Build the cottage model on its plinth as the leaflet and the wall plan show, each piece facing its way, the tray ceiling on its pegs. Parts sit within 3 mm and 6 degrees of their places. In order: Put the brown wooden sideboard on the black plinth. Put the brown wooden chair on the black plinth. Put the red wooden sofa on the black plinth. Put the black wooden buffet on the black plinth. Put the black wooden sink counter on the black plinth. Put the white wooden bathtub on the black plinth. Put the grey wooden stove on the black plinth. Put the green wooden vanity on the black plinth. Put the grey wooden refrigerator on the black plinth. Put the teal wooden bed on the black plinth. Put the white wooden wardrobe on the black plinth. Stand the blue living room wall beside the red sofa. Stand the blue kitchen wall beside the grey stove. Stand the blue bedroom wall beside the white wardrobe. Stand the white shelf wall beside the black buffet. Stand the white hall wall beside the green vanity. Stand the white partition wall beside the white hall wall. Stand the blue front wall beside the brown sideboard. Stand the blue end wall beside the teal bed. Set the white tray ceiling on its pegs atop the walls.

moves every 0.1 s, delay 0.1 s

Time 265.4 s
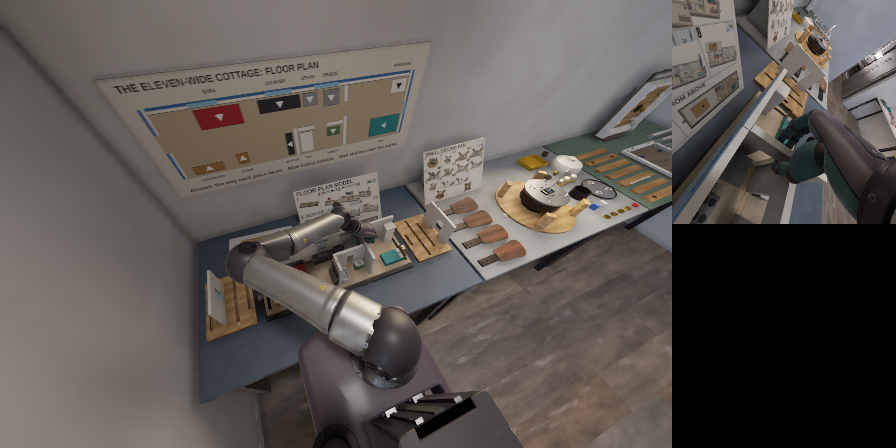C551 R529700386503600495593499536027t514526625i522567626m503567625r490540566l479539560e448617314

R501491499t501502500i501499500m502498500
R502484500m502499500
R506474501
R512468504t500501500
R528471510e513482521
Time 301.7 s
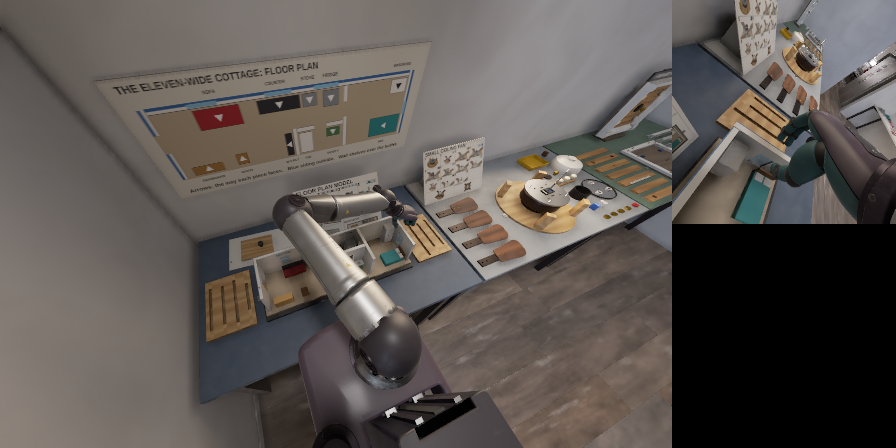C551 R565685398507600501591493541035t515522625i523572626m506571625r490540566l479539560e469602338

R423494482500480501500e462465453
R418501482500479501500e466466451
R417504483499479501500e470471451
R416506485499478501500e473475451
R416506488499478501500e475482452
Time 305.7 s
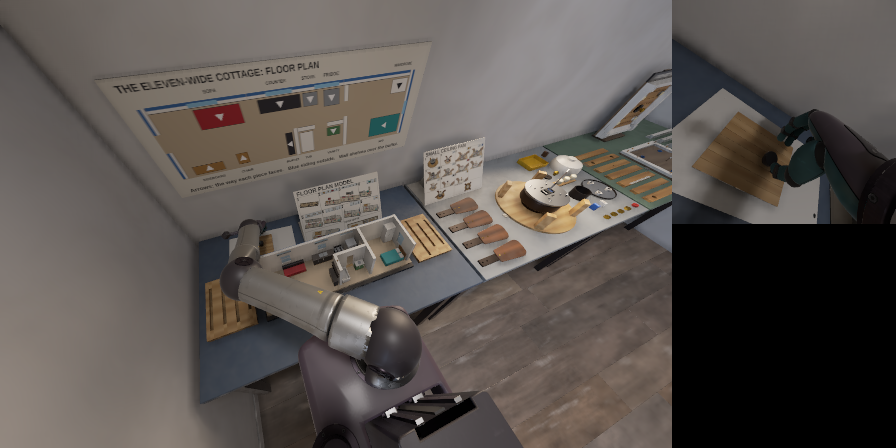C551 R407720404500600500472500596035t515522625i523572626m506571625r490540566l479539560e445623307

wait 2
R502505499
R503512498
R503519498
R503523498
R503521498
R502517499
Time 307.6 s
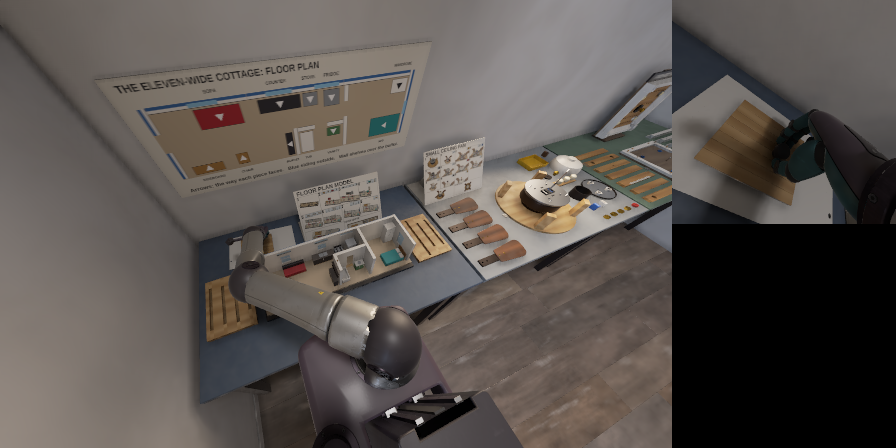C551 R407730404500600500472500596021t515529625i522566627m503565627r490540566l479539560e446631308

Rt501509498
Rt501511497i499493500m501489497
Rt501513496i499491499
hold
Rt500515496
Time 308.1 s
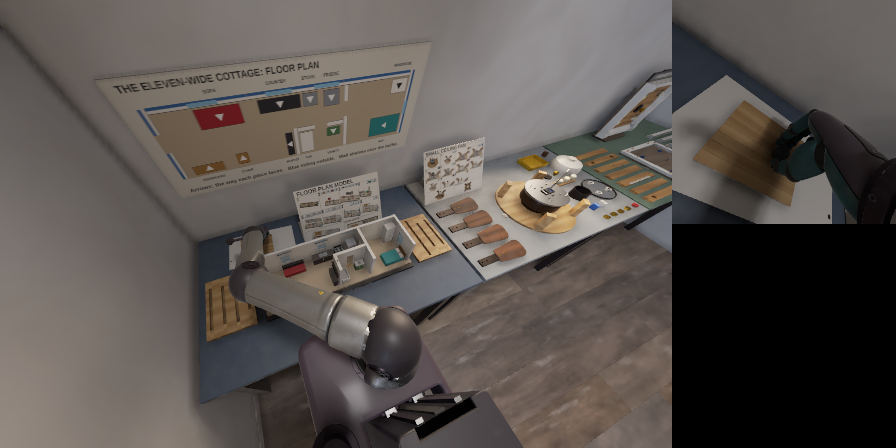C551 R407729404500600500472500596018t516529625i522563628m504561628r490540566l479539560e446631308

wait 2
R502492499e499497496
R502482499e496490496
R501463500e493474494
R501445500e491459491
R501429500
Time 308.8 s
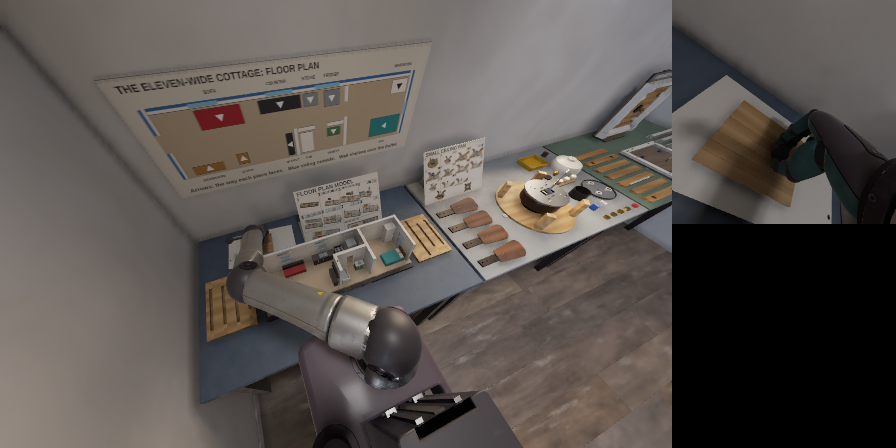C551 R407726403500600500472500596018t516529625i522563628m504560628r490540566l479539560e446628307

R502419499
R502416495500499500500
R502418489e497443478
R503424476500499499500
R504431462501499499500
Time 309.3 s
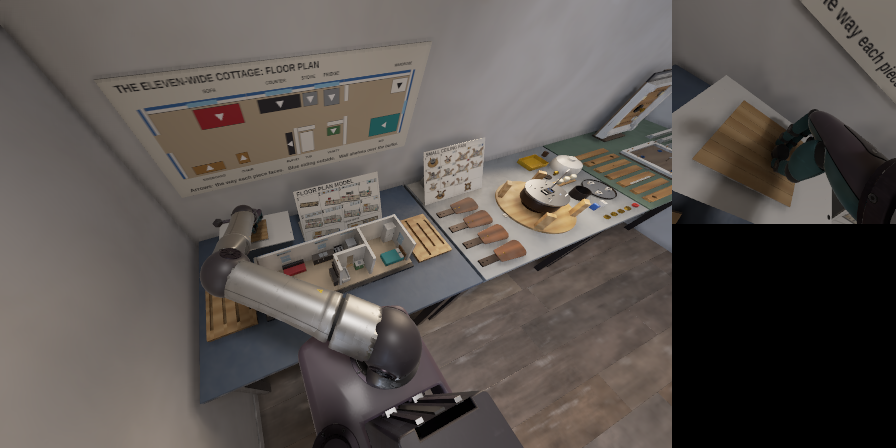C551 R407696403500600500471500596018t516529625i522563628m504560628r490540566l479539560e443605301

R508442446
R514453434501498500500e505447439
R523465427
R532475425500498499500
R545484430501498499500
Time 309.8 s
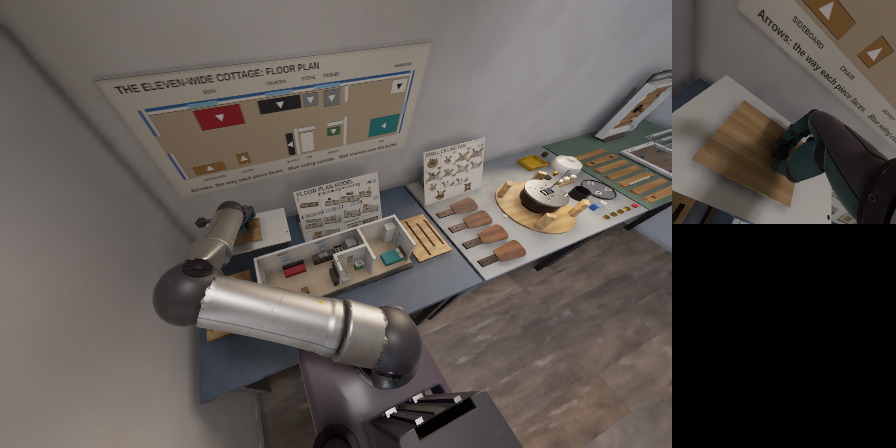C551 R410674383500600502470498595018t516529625i522563628m504560628r490540566l479539560e444583281

R555492438501498499500
R559498453501498499500
R558502466
R555503475
R558503482500498498500
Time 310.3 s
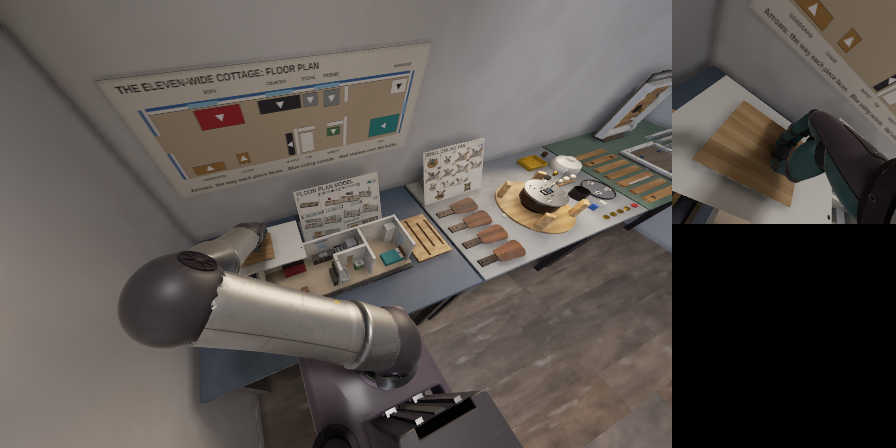C551 R431671360500600503467497594018t516529625i522563628m504560628r490540566l479539560e463553279

R564503488e568460564
R566505493501497499500e561473559
R560510497e549487552
R545514499501498501500e532497543
R528516500
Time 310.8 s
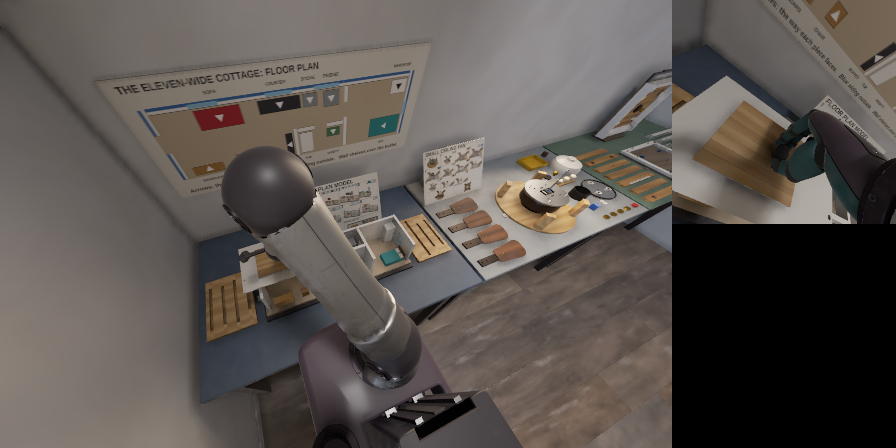C551 R453674356502600504465497594018t516529625i522563628m504560628r490540566l479539560e482543297

R515513499
R507508499
R504503499
hold
hold
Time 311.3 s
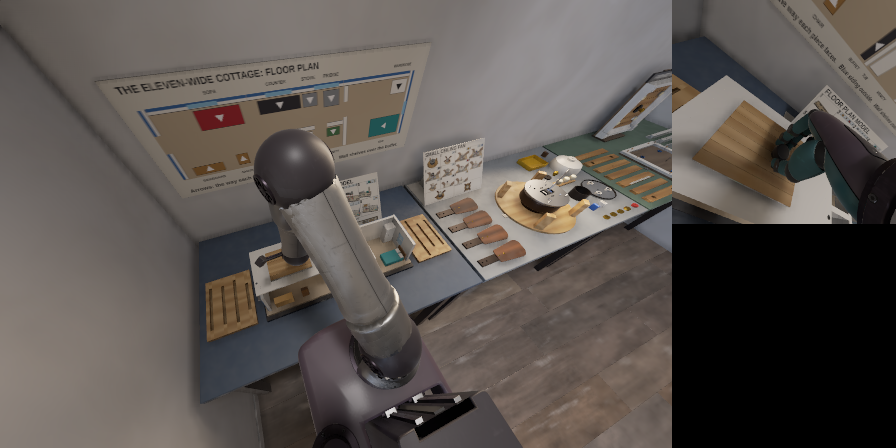C551 R460679356501600504465496593018t516529625i522563628m504560628r490540566l479539560e487544306

hold
hold
R501501499
R501503499
R501506499499500499500
R501507500
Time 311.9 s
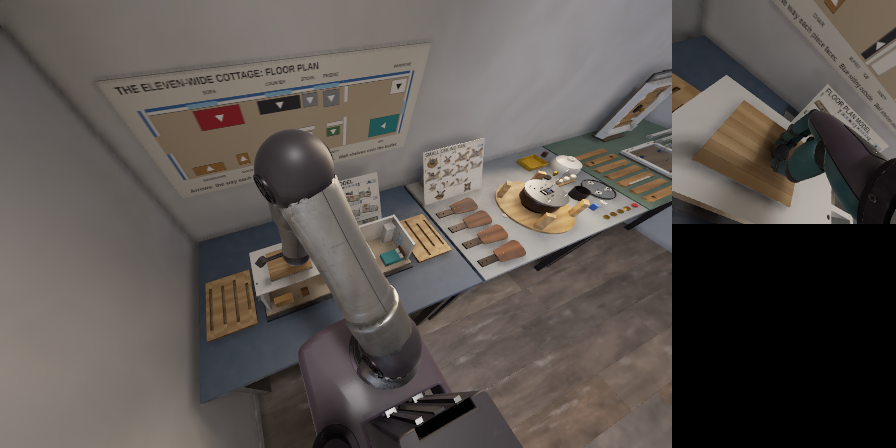C551 R460680356502600504465497593018t516529625i522563628m504560628r490540566l479539560e486545307

R501508499
R502508499
R502506499499500500500
R502505499
hold
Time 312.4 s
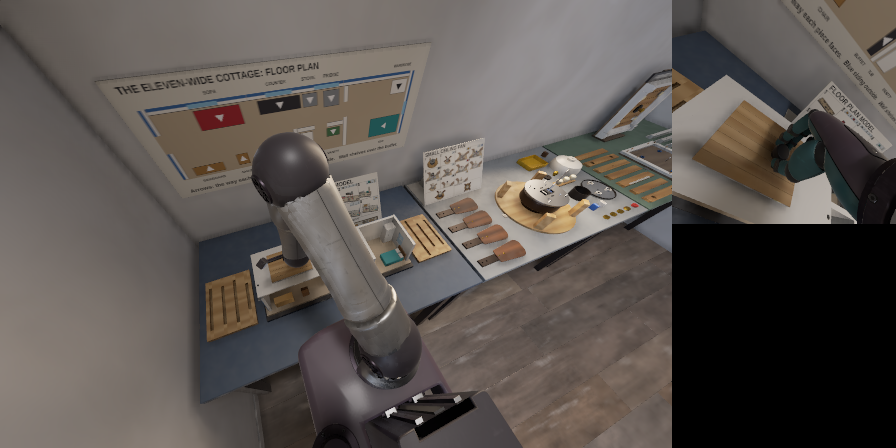C551 R460683356502600503465498594018t516529625i522563628m504560628r490540566l479539560e485547309

R501501499
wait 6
R502500500
R502501500
R502502500
R502503500
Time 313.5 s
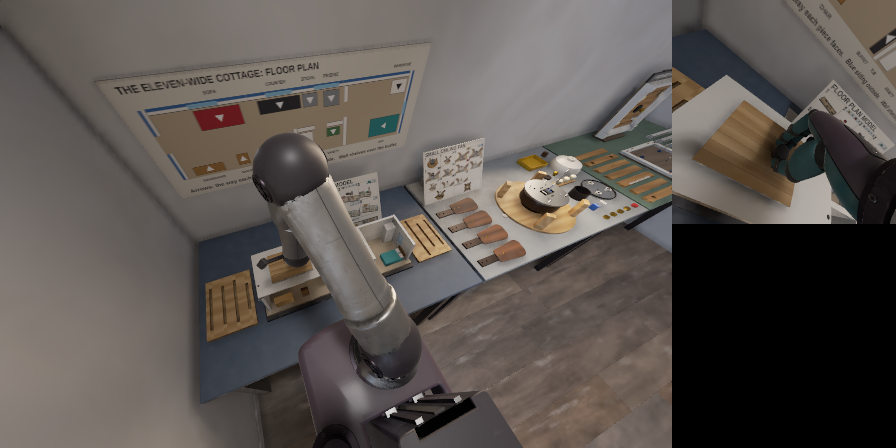C551 R460684356503600502465499594018t516529625i522563628m504560628r490540566l479539560e484548310

R502504499
R502504499
hold
hold
hold
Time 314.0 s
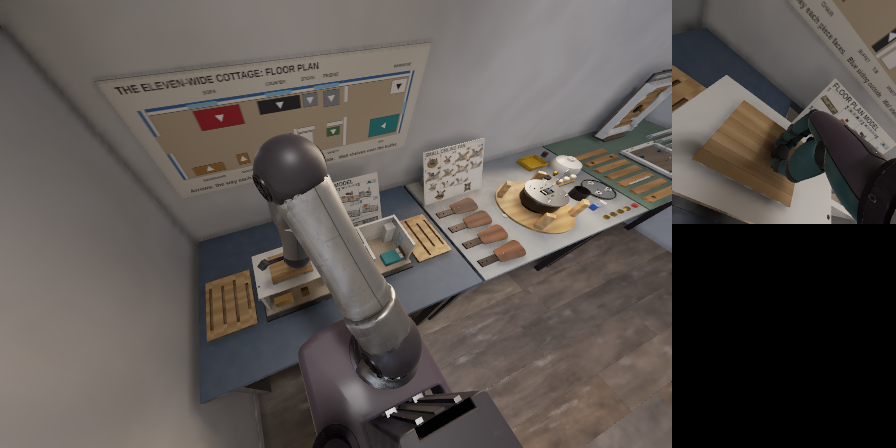C551 R460686356503600502465499593018t516529625i522563628m504560628r490540566l479539560e484549312

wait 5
R501499500
R501499501
R501500501
R501501500
R501502500499500501500
R501503500
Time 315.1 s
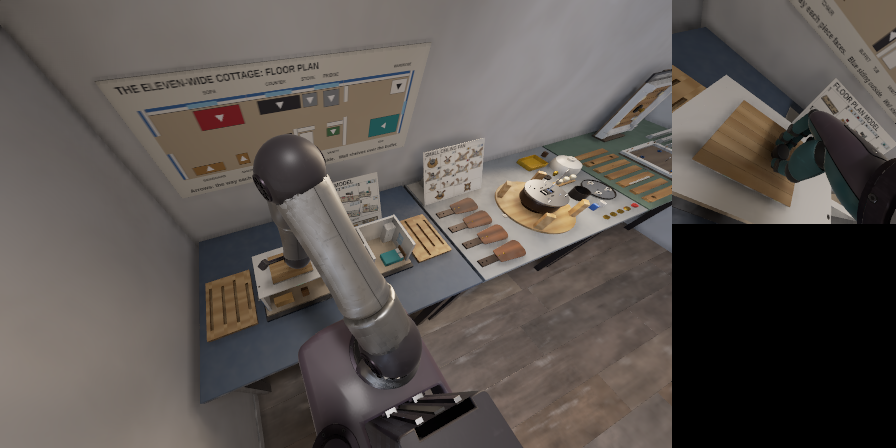C551 R460687356502600502465499594018t516529625i522563628m504560628r490540566l479539560e484550313

R502503500
R502502500499499501500
R501502499
R501501499499500501500
hold
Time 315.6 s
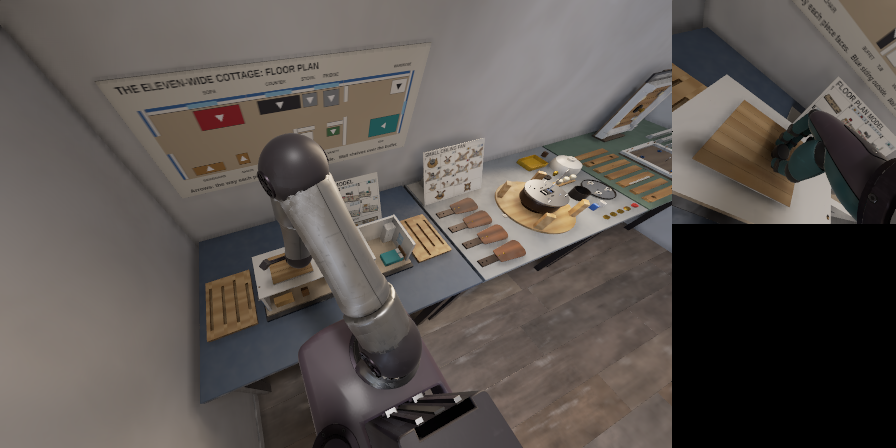C551 R460688356501600501464500593018t516529625i522563628m504560628r490540566l479539560e484551315

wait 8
R502500500t499502499i500496499m500495498
Rt500499500i500499500m500499500
Rt500498500i499502500m500502500
Rt500497500i499505500m500505500
Rt500492499i498513497m500513498
R501499499t499489499i500514498m501513498
